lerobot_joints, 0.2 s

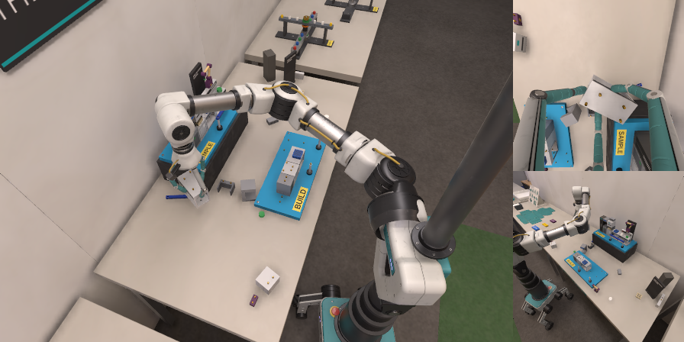R joints 106 45 -83 76 -87 105 -100, 619 -247 204, 1 0 -100, 66 -75 0, 56, tips 0 -33 198, 31 17 199, -31 17 199. Torso joints 275. Base. Camera 359 336 1084, 6 -60 -80, -100 -6 -3
{"j1.pos": 106.4, "j2.pos": 44.9, "j3.pos": -83.2, "j4.pos": 75.5, "j5.pos": -86.7, "j6.pos": 105.3, "j7.pos": -100.1, "grip.pos": 32, "thumb_x.pos": 0.0, "thumb_y.pos": -32.5, "thumb_z.pos": 198.0, "index_x.pos": 30.7, "index_y.pos": 16.8, "index_z.pos": 198.8, "middle_x.pos": -30.7, "middle_y.pos": 17.2, "middle_z.pos": 198.8, "t1.pos": 274.9, "forward.pos": 0.0, "left.pos": 0.0, "turn_left.pos": 0.0}

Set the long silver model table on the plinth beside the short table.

{"j1.pos": 107.0, "j2.pos": 51.5, "j3.pos": -83.6, "j4.pos": 81.9, "j5.pos": -85.1, "j6.pos": 105.7, "j7.pos": -76.2, "grip.pos": 24, "thumb_x.pos": 0.0, "thumb_y.pos": -20.5, "thumb_z.pos": 195.8, "index_x.pos": 8.9, "index_y.pos": 5.8, "index_z.pos": 192.9, "middle_x.pos": -8.9, "middle_y.pos": 6.9, "middle_z.pos": 193.7, "t1.pos": 276.2, "forward.pos": -0.2, "left.pos": 0.0, "turn_left.pos": 0.0}
